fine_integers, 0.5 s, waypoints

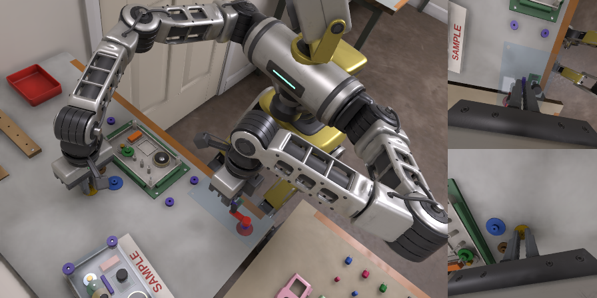R 578 -105 16, 0 0 -100, 99 15 0, 12. L 389 134 114, 0 0 -100, -99 -15 0, 6. Base. Camera 719 316 737, -51 -36 -78, -74 65 18
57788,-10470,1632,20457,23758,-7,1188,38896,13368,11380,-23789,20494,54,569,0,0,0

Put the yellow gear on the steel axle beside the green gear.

56876,-10586,5431,20458,23762,10,46,38890,13365,11406,-23788,20491,51,11,-7,-8,-1
